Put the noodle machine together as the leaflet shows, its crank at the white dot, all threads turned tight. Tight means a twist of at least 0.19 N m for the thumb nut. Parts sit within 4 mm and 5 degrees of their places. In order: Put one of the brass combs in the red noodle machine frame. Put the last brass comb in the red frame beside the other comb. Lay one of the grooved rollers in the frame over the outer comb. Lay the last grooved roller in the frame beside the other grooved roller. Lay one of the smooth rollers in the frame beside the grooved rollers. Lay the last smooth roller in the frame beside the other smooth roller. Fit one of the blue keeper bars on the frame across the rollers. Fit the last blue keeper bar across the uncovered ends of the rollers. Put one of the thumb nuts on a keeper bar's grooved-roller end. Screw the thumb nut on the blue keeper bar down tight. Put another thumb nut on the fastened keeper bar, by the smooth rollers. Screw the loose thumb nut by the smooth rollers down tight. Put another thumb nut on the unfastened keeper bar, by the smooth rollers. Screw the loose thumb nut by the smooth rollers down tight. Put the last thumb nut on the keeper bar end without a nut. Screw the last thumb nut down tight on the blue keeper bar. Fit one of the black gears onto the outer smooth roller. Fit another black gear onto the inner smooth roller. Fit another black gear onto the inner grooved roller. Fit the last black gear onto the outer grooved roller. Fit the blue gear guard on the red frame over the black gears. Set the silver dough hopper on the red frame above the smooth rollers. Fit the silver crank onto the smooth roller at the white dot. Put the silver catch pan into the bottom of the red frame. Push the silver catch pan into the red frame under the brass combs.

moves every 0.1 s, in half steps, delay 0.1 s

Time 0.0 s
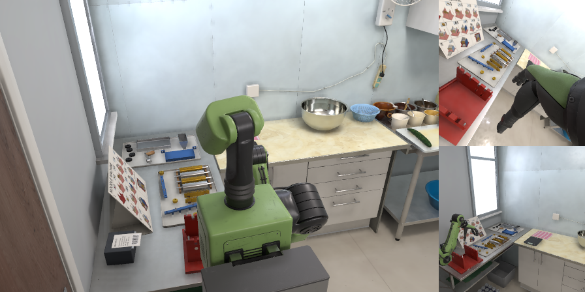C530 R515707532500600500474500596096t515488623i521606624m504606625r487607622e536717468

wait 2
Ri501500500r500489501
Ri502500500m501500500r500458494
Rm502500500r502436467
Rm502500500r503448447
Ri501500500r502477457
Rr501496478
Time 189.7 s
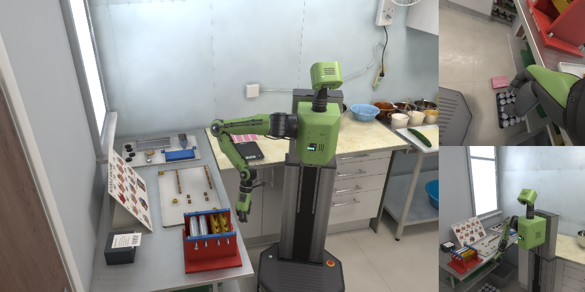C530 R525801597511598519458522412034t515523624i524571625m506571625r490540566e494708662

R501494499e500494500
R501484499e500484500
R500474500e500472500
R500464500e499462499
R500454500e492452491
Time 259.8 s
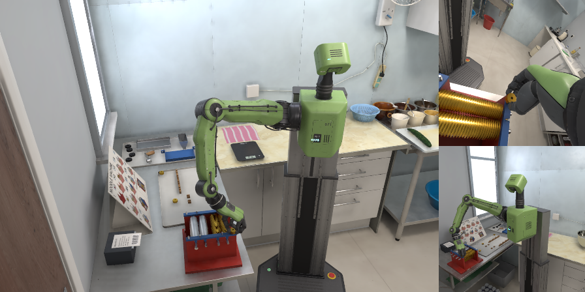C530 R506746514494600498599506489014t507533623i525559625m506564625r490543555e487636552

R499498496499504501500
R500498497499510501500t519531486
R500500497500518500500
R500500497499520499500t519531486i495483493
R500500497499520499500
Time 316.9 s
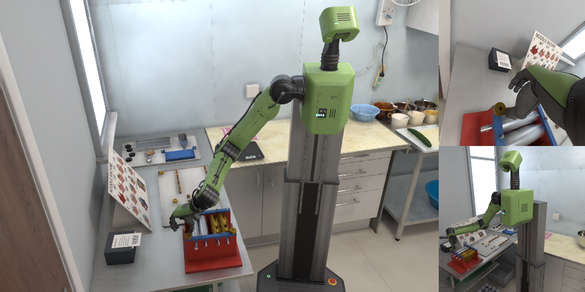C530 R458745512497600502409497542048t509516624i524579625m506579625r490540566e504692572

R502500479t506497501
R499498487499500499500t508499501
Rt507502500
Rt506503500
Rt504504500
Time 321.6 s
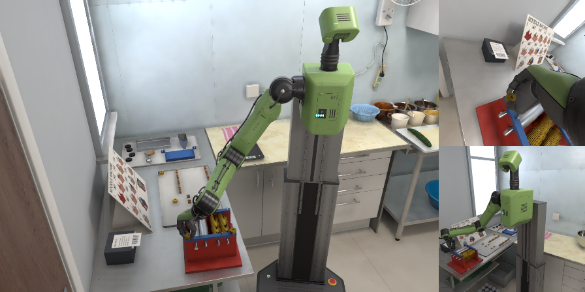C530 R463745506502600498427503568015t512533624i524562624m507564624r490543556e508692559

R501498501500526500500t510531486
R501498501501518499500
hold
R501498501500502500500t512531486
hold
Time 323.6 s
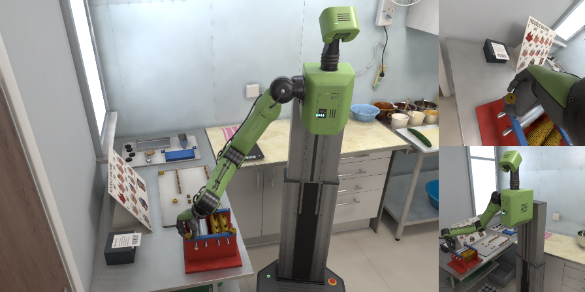C530 R463745507502600498414503551032t515523624i524570626m506570625r490540566e507693566

R501502499503434506500
R503502497504438507500
R504500499504448507500
R503500500503462506500
R501502499501476504500t500505500i500494500m500496501
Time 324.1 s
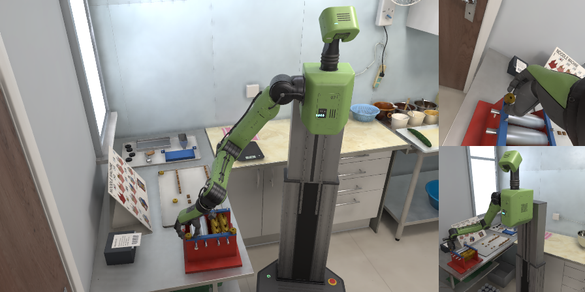C530 R464745507497600501400497502032t515523624i524570626m506570625r490540566e504692579

hold
R501500499t500505500i500493500m500496500
Rt500505500i500493500m500494500
Rt500504500i500498500m500494500
Rt500500499m500498500
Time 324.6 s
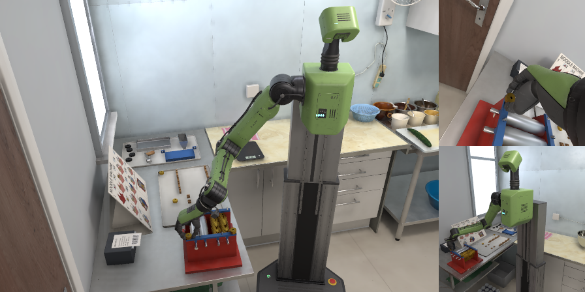C530 R463745507496600501400496497020t515529625i524563626m506564626r490540566e504692581

Rt501512496i498491497m500495497r500500499
Rt502523492i498485495m499490495r500500497
hold
Rr500500497
Rm500490496r500500497
Rt502522492
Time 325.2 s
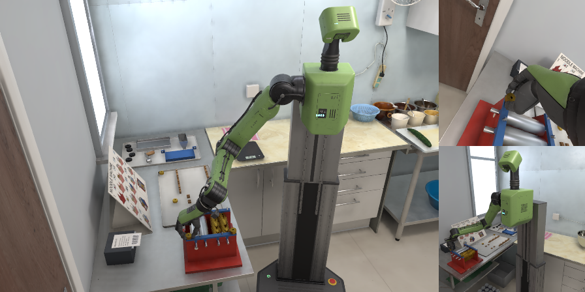C530 R464745507496600501400496497016t515531624i525561626m505563625r490540562e504692580

Ri496486495r500500497
hold
Rt502523491m500489495r500501497
R501500501500504500500t503528489i497483494m500487494
R501500501499512499500t503528488i497483493r500501498
R500500500497520497500t503529487i496482493m500486493r500501498
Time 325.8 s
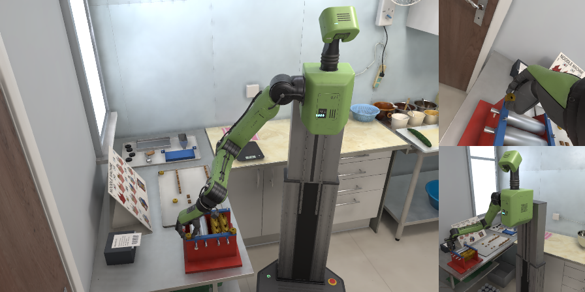C530 R464745506497600501400497501015t515532624i525561626m506563625r490541557e504693580

R500498500499526496500
R500498500499532496500r500501499
R501498501499536496500
R501498501499536496500t507527489i497485494m499487494r499501500
R501498504499536496500t508528489i497484494m499485494
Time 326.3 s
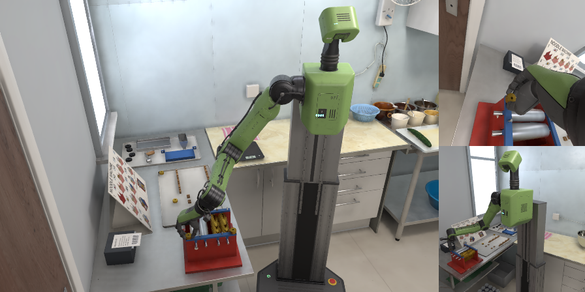C530 R463745506501600499405501530015t510532623i524560625m507564625r490543556e506693572

R501498504497538497500t510529488i497484494m499484493
R503498503499538499500
R503498503500536497500t512530488
R503498503501536499500
R503498503501532499500t515530487
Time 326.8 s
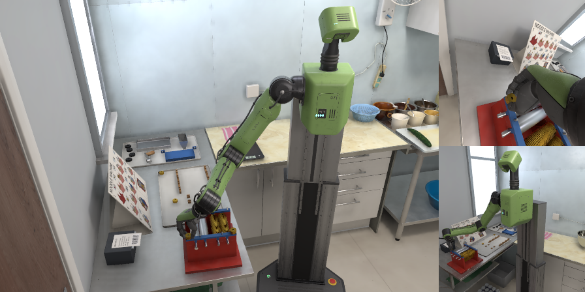C530 R463745506502600497420503559015t508532623i524559625m507564625r489543556e507693563

R506498503501526499500
R506498503500516500500t517531487
R506498503500508500500
hold
Rt518531487
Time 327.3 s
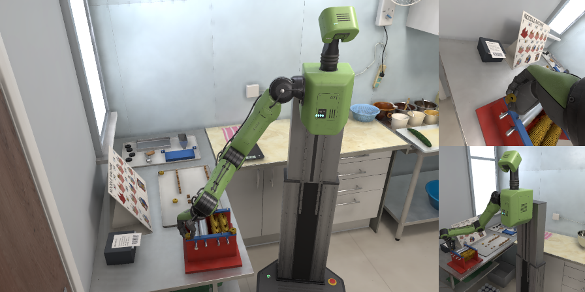C530 R463745506502600497427503569015t509532623i524559625m508564625r489543556e507692560

hold
R504500502501506499500t518531486
R504500502501514499500
R504500502500520500500t518532486i496484494
R504500502500520500500
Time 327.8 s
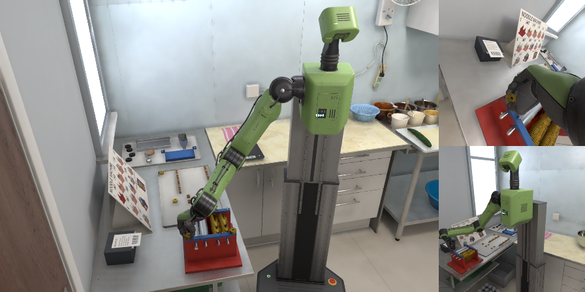C530 R463745506502600497433503574015t510531624i524559625m508564625r489543556e508692558

R504498502501516499500t519532485i496484493m498483492
Rt501523489m498482491
Rt491510496i498486495m499487495
R516496496t490510496
R514496492m499489496
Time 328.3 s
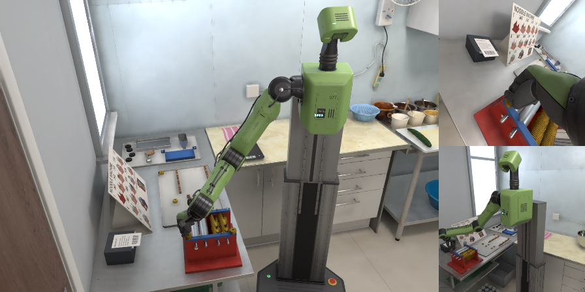C530 R462746507502600498438502579000t529551617i522555625m507558623r489543556e507691556

Rt492506497i499488495m499491496
Rt490493503i500498498m499499499r501498504
Rt488477506i501510500m500509501r501497507
Rt487472507i501514500m500512501r500499506
Rt485466508m500512502r500499506
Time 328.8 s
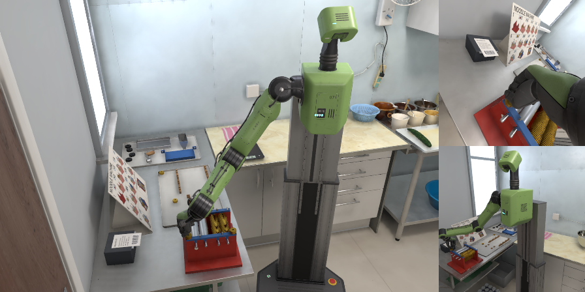C530 R462745507502600498439503579000t528550617i523564625m507565624r490541562e507691555

Rt485462508m500506501r500500504
R511506503500500500500t483469503
Rt496495500
Rt501507500
R496500501t504511500
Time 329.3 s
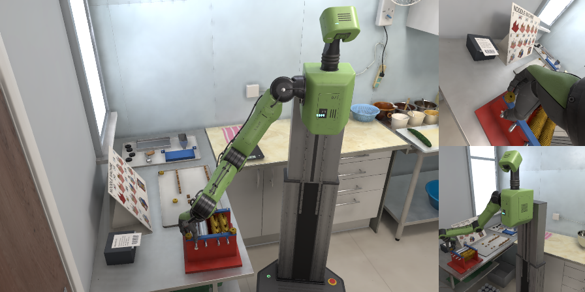C530 R464745506502600498438503579040t512516624i524570625m507571625r490541566e508691555

Rt503507500
hold
R501498499500492500500
R501500499499480499500
R500500500499464499500
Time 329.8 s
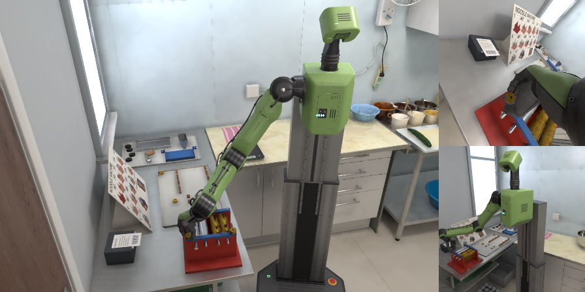C530 R463745506502600498433503574033t515523624i524570625m507571625r490541566e508692557

R500500500499450501500
R501500501500440503500
R503500500503434503500
R503500497503434506500
R503500497503438506500
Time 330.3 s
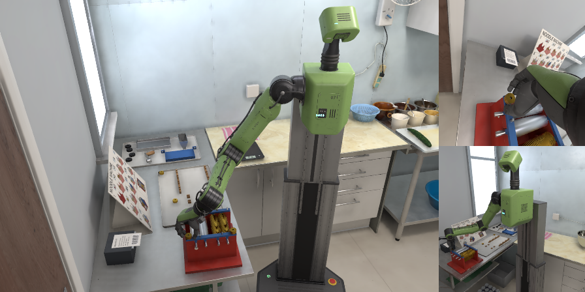C530 R463745506501600500404501528033t515523624i524570625m507571625r490541566e505693572

R504502499503448506500
R503502500503460506500
R503500500501476504500t500505500i500496500m500495500
R501500499
Rt500505500i500496500m500495500
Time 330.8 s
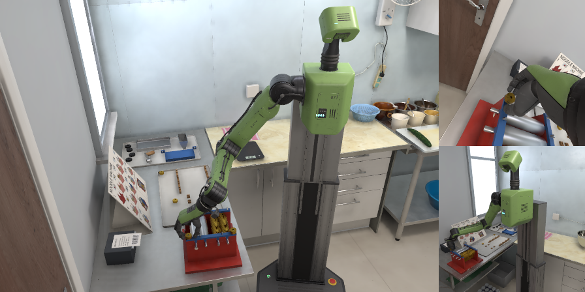C530 R464745507496600501400496497026t515526624i524567625m507567626r490541566e504692580

R501500499500500500500t500505500i500496500m500494500
Rt500504500i500496500m500497500
Rt500504500i500496500m500500499
Rt500499500i499495500
Rt501511497i499496499m499492497r500500499
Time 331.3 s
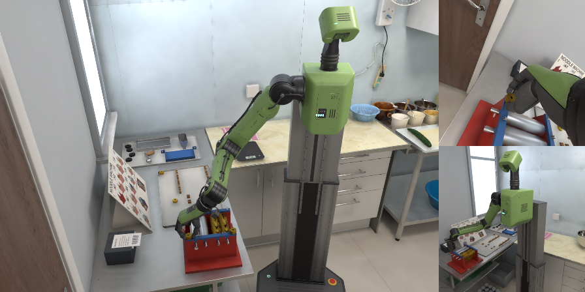C530 R464745506496600501400496497020t515530625i524563626m507566625r490541566e504692580

Rt502521493i498491497m499487496r500500497
Rt503524491i498489496m499486495
Rt502522492r500500497
Rr500500497
R500500500t503524491i498488496m500486495
Rt503523492i498489496r500500497
Rt503521492m500487495r500501497
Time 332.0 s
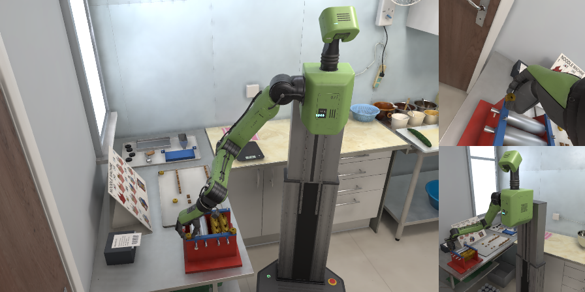C530 R464745506496600501400496497016t515532624i524562625m506564625r490541561e504692580

hold
Rt502522492i498490497r500501498
R501502501
Rr500501498
hold
Rt503525491i498488496m499486494r500501499
Rt503528489i498487495m499484493
R500502500500502500500t504531486i498485494m499483492
R500502500499508499500t503530487
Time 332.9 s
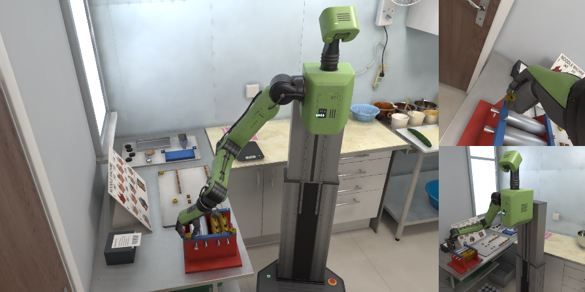C530 R464745506496600501400496497016t515532624i524562625m506564625r490543556e504692580

R499502501497516497500i497486495
R499502501499524496500t504530487
R499500501499530496500
R500502503499536496500
R500502503499538496500
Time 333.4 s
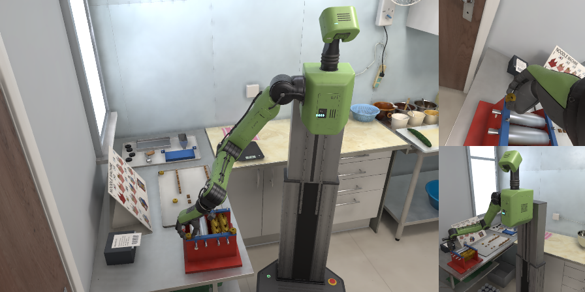C530 R463745506499600500401499516016t511532624i524561625m507564625r490543556e505693575

R500500503499538496500t509531487m499482492
R500500506499538496500
R501502507500538497500i498490496m498480491
R504502507500538497500
R504502507500538497500t510531487
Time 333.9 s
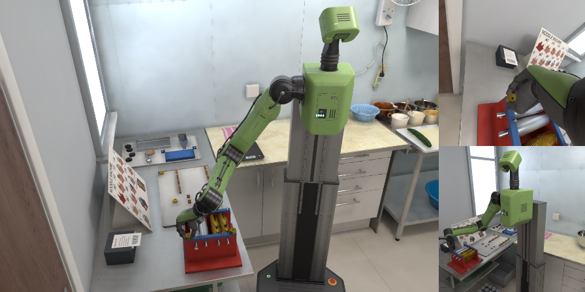C530 R463745506502600498412503548015t511532624i524559624m506565626r490543556e507693565

R503500509501534499500
R503500509501528499500
R504500507501522499500t513530487
R503500506500514500500
Ri496487495m501483492
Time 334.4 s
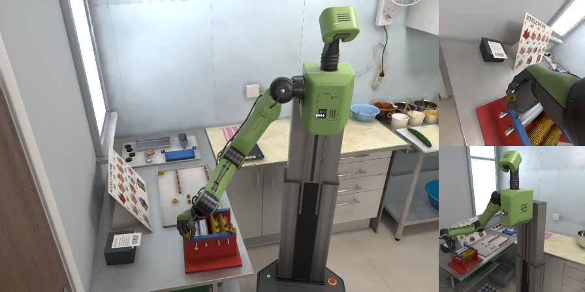C530 R463745506502600498427503568014t511533624i525562625m505562625r490543556e507692560

hold
hold
R499500499500510500500
R497500497500518500500t510531486i497484494m498485493
R497500497500520500500
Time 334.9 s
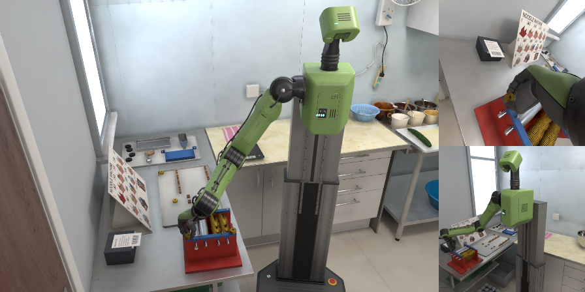C530 R464745507502600498431503572015t513532624i523563625m507561625r490543556e508692558

R497500497500518500500
hold
R499500499500504500500
Rt513531486
hold
Rt511524491i498487496m500489495
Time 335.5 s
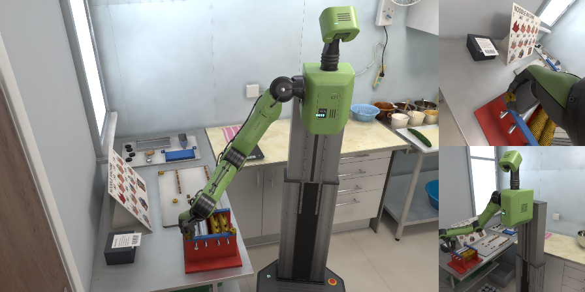C530 R464745507502600498438503578016t511532624i523564625m506562625r490543556e508691556

Rt504508498i499496499m500496499
Rt500499500i500501500m500501500
Rt500498500i500502500m500502500
Rt501497500i500503500m500503500
Rt501496500i500504500m500504500
Rt503492500i500507500m500507500r500498504
Rt503494500i500504500m500506500r500497506
Rt503497500i500501500m501503500r500498508
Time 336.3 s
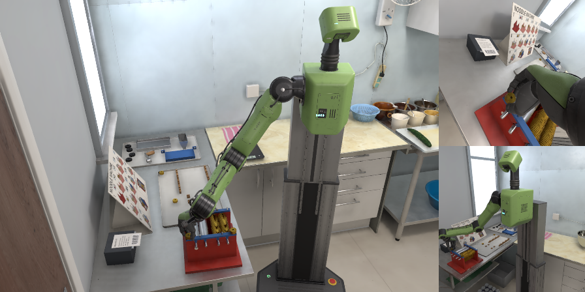C530 R463746506502600498438503578030t512525624i523570625m506569625r490542558e508691555

hold
R500496500r500500504
R500482500501500501500
R499466499t501499500i500501500m500501500
R489458497498498507500r500500501
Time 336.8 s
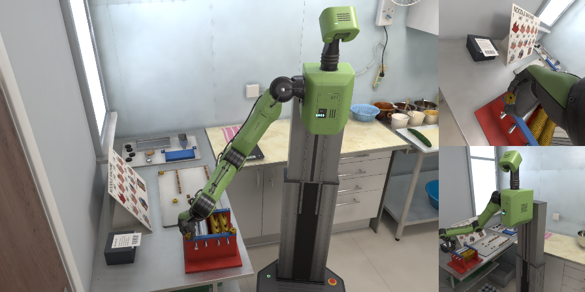C530 R463743506501600498438502578032t514523624i523570625m507570625r490540565e507691556

R476458498492494512500
R451478524492490521500
R429500553495490527500
R424522574498490527500
R431536584501488524500
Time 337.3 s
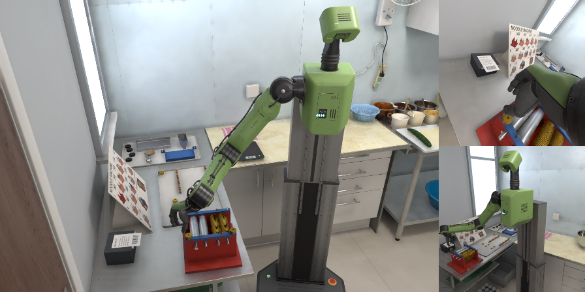C530 R450737513484599493433494574034t515522624i523571625m507571625r490540566e500688569

R440546591504486521500
R450548596505484517500
R457548600507482513500
R463546603507478510500
R469544608507474507500
